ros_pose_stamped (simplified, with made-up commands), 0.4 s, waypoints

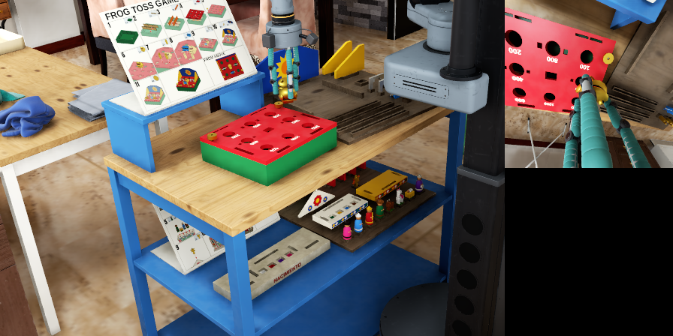R 494 166 162, 0 0 -100, 87 -50 0, 54. Base. Camera -752 1366 816, 68 -57 -46, -67 -74 -8
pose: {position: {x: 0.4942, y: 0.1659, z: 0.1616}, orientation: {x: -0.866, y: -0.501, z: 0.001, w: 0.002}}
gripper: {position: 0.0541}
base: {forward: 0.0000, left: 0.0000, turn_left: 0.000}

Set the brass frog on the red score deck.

pose: {position: {x: 0.4756, y: 0.2417, z: 0.1638}, orientation: {x: -0.754, y: -0.657, z: -0.001, w: 0.005}}
gripper: {position: 0.0452}
base: {forward: 0.0000, left: -0.0002, turn_left: 0.000}
